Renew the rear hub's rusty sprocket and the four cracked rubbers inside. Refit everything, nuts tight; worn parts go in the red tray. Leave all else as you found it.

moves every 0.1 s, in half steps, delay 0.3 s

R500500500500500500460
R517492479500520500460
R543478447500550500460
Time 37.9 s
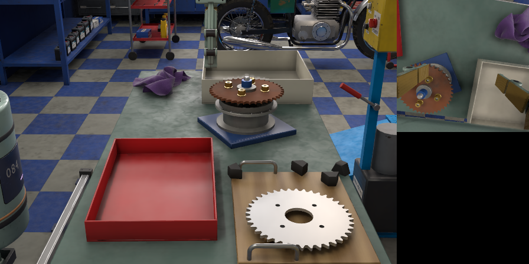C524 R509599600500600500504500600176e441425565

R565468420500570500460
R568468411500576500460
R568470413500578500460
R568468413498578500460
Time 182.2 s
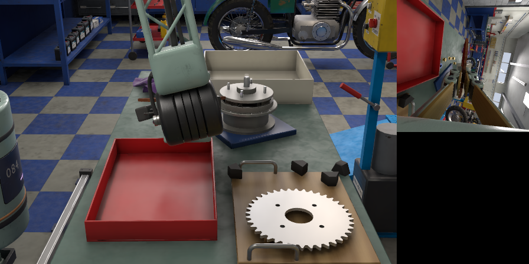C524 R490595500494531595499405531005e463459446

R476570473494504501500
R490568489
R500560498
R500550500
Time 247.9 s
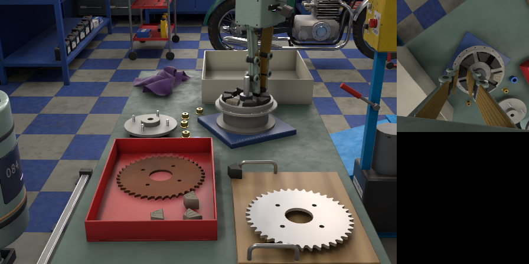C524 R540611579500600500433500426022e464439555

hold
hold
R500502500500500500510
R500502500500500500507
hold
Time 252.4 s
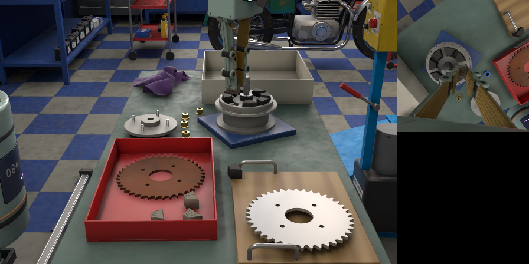C524 R523598559501600500433501425022e448424542

R478464459500520502500
R461490427500538502500
R448512407500548500500
R443520399498550500500
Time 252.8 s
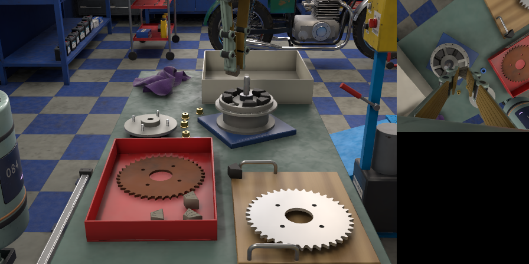C524 R521587556500600500430500429022e440419539

R445524399496550503500
R445524399496550503500
R445524401496550503500
R443524401496550503500
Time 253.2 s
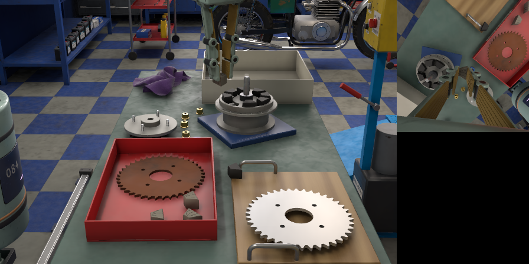C524 R510591536501600501410502457022e435415528

R445526399496550503500
R445526399496550503500
R443524399496550503500
R443524399496550503500
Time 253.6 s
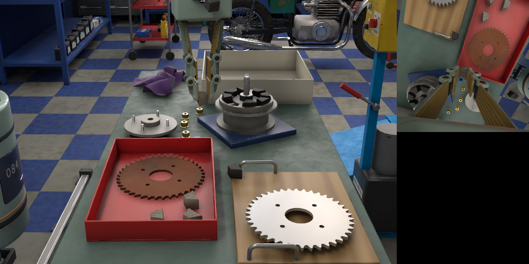C524 R499596516501600502400501492022e432414518

R445524399494550503500
R445526399494550503500
R445526399494550503500
R445526399496550503500
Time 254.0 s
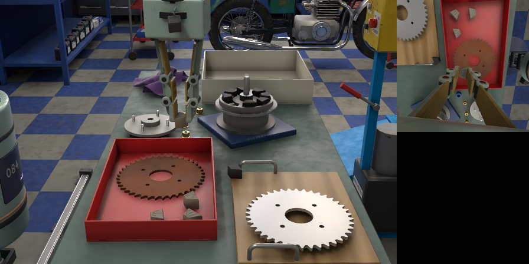C524 R488600496501600502404501527022e430413506

R443524401496550503500
R443524399494550503500
R445524399494550503500
R447530403495548505500
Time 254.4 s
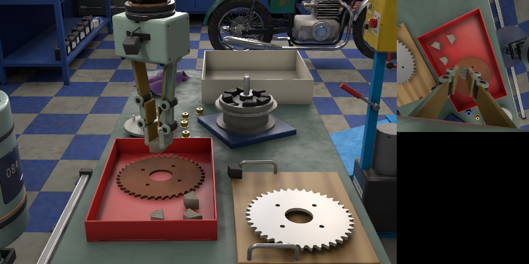C524 R477606475501600502419500559022e428415493

R456546420497538505500
R467564442496528503500
R483578470494514503500
R495580491
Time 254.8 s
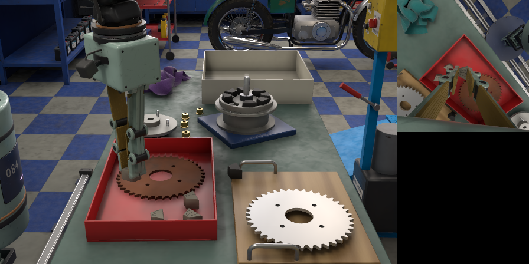C524 R467610458501600502441499580022e427416482

R502568500496500501500
R502550500498500500511
R500526500
hold
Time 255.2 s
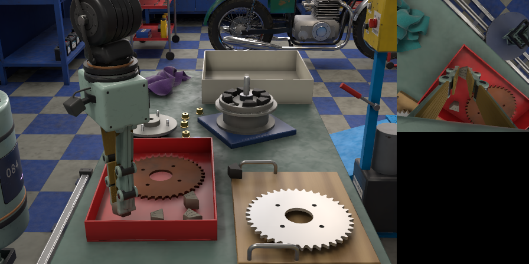C524 R464627452500600500448500586022e440428468

hold
hold
hold
hold
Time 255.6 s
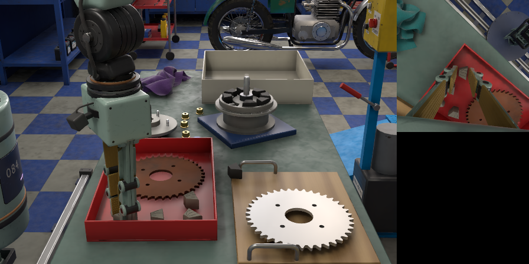C524 R464630452500600500448500586034e443431467

hold
R500472500
R500444500
R503428504
R511436508500500500504
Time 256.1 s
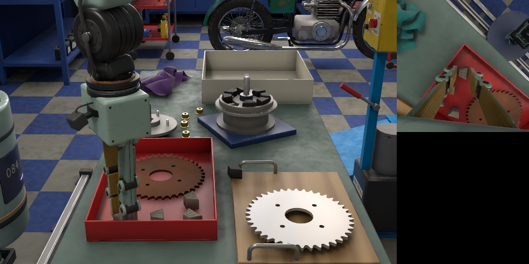C524 R464630452500600500448500586034e443431467

R539456531500504500500
R566472553500510500500
R587492566500514502500
R591498569502514500500
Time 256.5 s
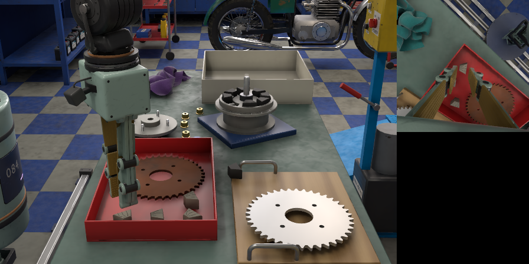C524 R465617454500600500449500586038e432421477

R591502571502512498500
R592504573504512497500
R592504573504512497500
R589502572504512497500
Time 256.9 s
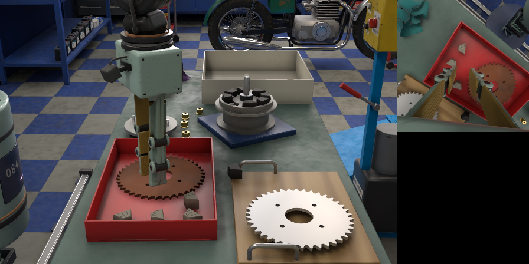C524 R482614467499600499457501590038e441422488

R591502571504512497500
R591502571503512495500
R591504571503512495500
R585504568504512497500
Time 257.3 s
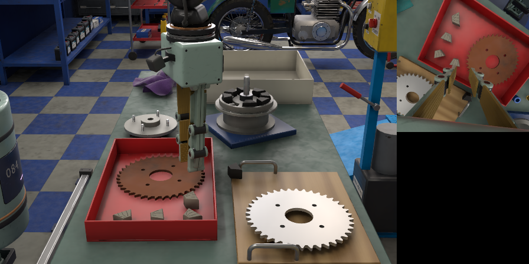C524 R501615481499600499465501594038e450426498

R557502546502508498500
hold
hold
R500502498
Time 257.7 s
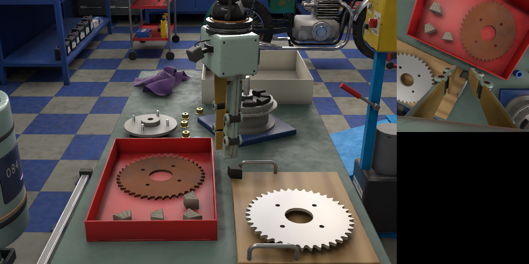C524 R516615493499600499472501596038e457430505

hold
hold
R500518502502500500510
R500536502
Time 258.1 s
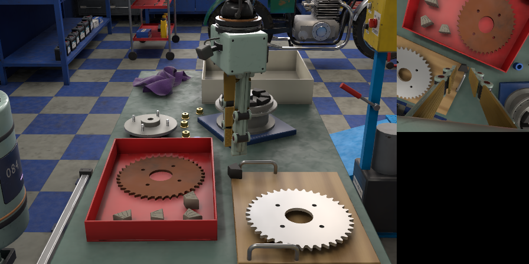C524 R519615496500600499473501596038e458431506

R500546502
R500540502
R500534502
R500532500
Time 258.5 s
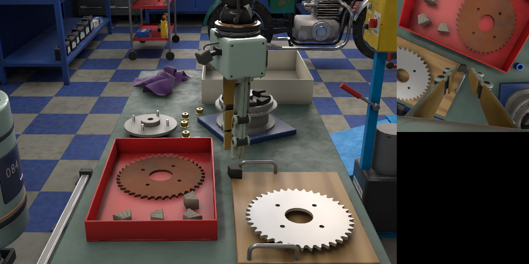C524 R519620496500600500473500596043e462434505

R498526500
R500520500
R500512500
hold
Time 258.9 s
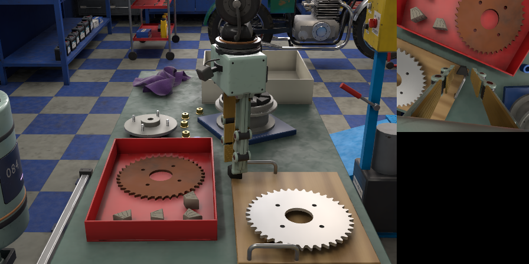C524 R519627496499600500473500596048e467438504

hold
R500500500500500500466
R500500500
hold
